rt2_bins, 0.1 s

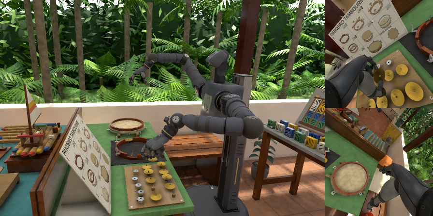R 549 -307 328, 0 0 -100, 100 0 0, 96, tips 15 -12 123, 21 106 124, 4 106 125, -13 107 122, -28 104 102. L 526 401 83, 3 0 -100, -99 -14 -3, 23, tips 16 -21 107, 17 -72 108, 6 -44 65, -10 -42 58, -22 -41 52. Base. Camera 652 1300 581, -17 -95 -26, -99 17 4

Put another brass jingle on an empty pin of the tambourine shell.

0 128 128 128 128 128 128 0 128 128 128 128 128 128 128 128 128 128 128 128 128 128 128 126 109 128 128 128 128 236 128 128 128 128 128 128 128 128 128 128 128 128 128 128 128 128 128 128
